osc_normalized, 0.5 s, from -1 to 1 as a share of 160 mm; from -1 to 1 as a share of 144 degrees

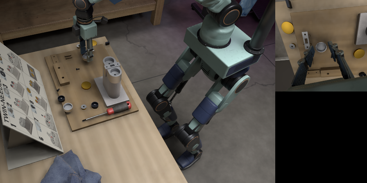R 511 -270 859, 0 1 -100, -3 100 1, 48. Camera 959 657 1851, -41 -49 -77, -83 55 9

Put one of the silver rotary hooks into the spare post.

[0.000, 0.000, 0.000, 0.000, 0.000, 0.000, 0.53]
